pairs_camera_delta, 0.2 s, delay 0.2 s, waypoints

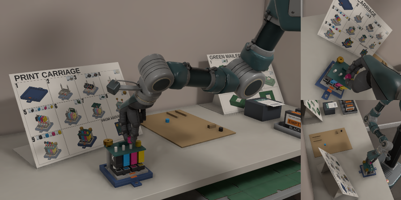R -54 102 868, -1 96 27, -50 -24 84, 9, tips 15 34 124, 24 59 126, 6 57 125, -10 42 57, -22 42 52. Base. Camera 445, 1 -97 -26

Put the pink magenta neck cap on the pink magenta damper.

position x=+0 y=+2 z=+2 rotation rx=-0.1 ry=-0.1 rz=+0.1 grip=-9 thumb thumb_x=+1 thumb_y=+7 thumb_z=-2 index index_x=-1 index_y=-4 index_z=-1 middle middle_x=+0 middle_y=-4 middle_z=-1 ring ring_x=-1 ring_y=+1 ring_z=+0 little little_x=+1 little_y=-1 little_z=+1 | base forward=+0 left=+0 turn_left=+0.0
